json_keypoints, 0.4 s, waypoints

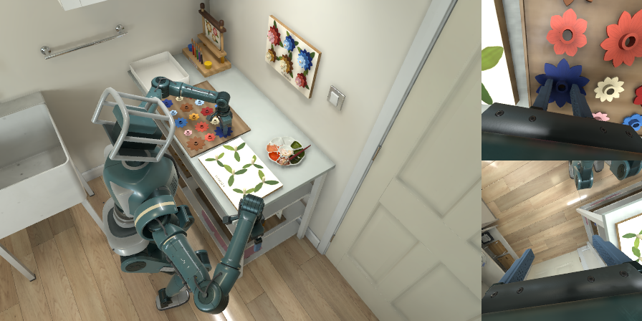R 331 -337 182, 0 1 -100, -1 100 1, 110. L 484 332 24, -1 0 -100, -3 100 0, 34. Base. Camera 56 -840 1335, 26 57 -78, 92 -39 2
{"right": {"points": [330.9, -337.9, 302.3, 331.1, -402.2, 181.9, 329.9, -272.2, 182.7]}, "left": {"points": [484.4, 331.6, 144.3, 482.6, 359.0, 24.4, 484.4, 304.7, 24.3]}, "base": [0.0, 0.0, 0.000]}

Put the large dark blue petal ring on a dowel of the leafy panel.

{"right": {"points": [330.9, -338.0, 302.3, 331.1, -402.2, 181.8, 329.9, -272.2, 182.7]}, "left": {"points": [484.3, 331.6, 143.4, 482.8, 351.1, 23.5, 484.2, 312.6, 23.4]}, "base": [0.0, -0.1, 0.000]}
